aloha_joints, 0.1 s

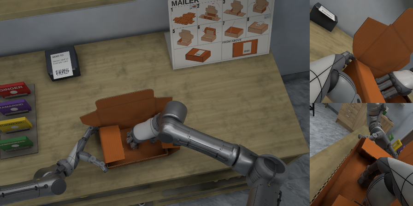R joints 38 41 -48 105 76 -64 -35, 566 -107 19, 1 0 -100, 3 100 0, 44, tips 14 21 134, 25 82 135, 7 81 135, -12 82 131. L joints 60 52 -100 110 115 26 40, 562 33 60, -12 -96 -25, -99 9 12, 104, tips 7 28 122, 28 -147 109, 6 -143 118, -16 -147 109. Torso joints 754. Base. Camera 162 -68 1298, 40 -8 -91, -20 -98 0
[1.044, 0.906, -1.738, 1.914, 2.016, 0.449, 0.691, 1.00, 0.007, 0.028, 0.122, 0.028, -0.147, 0.109, 0.006, -0.143, 0.118, -0.016, -0.147, 0.109, 0.662, 0.721, -0.844, 1.834, 1.318, -1.125, -0.613, 0.43, 0.014, 0.021, 0.134, 0.025, 0.082, 0.135, 0.007, 0.081, 0.135, -0.012, 0.082, 0.131, 0.754, 0.000, 0.000, 0.000]

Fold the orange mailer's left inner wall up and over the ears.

[1.030, 0.913, -1.725, 1.905, 1.961, 0.423, 0.731, 1.00, 0.004, 0.027, 0.123, 0.028, -0.149, 0.107, 0.006, -0.142, 0.118, -0.016, -0.147, 0.109, 0.652, 0.714, -0.849, 1.815, 1.316, -1.113, -0.633, 0.42, 0.014, 0.023, 0.135, 0.024, 0.084, 0.136, 0.007, 0.081, 0.135, -0.011, 0.082, 0.131, 0.753, 0.000, 0.000, 0.000]
